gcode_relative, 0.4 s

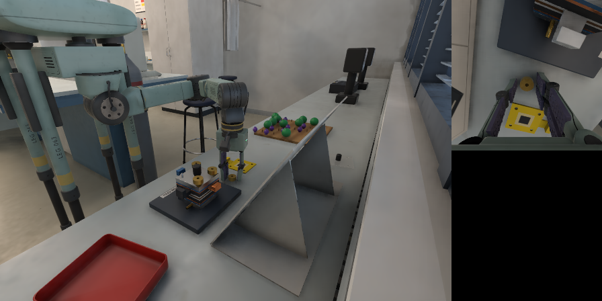R 623 140 25, 0 0 -100, -96 -29 0, 36. Base. Camera 953 -372 386, -52 75 -42, 82 57 -1

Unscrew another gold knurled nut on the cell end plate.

G91 G1 X0.3 Y-4.2 Z31.5 A-0.2 B0.1 C-4.8 S36.2
